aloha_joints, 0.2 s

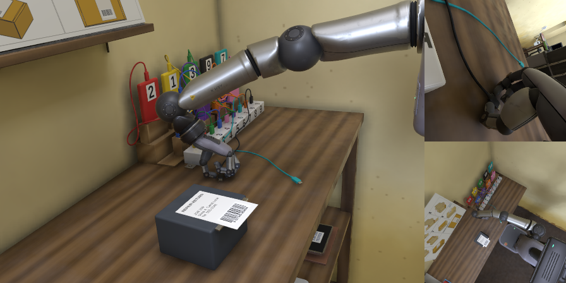R joints 84 -1 53 32 128 102 1, 505 -52 -2, -5 11 -99, -91 -42 -1, 8, tips 15 24 90, 15 54 91, 5 37 62, -8 34 55. Torso joints 757. Base. Camera 124 653 419, 45 -81 -38, -88 -46 -8
[1.463, -0.021, 0.922, 0.566, 2.229, 1.782, 0.014, 0.10, 0.015, 0.024, 0.090, 0.015, 0.054, 0.091, 0.005, 0.037, 0.062, -0.008, 0.034, 0.055, 0.757, 0.000, 0.000, 0.000]

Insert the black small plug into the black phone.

[1.458, -0.025, 0.921, 0.556, 2.228, 1.782, 0.009, 0.05, 0.015, 0.029, 0.090, 0.015, 0.050, 0.092, 0.005, 0.037, 0.062, -0.008, 0.034, 0.056, 0.756, 0.000, 0.000, 0.000]
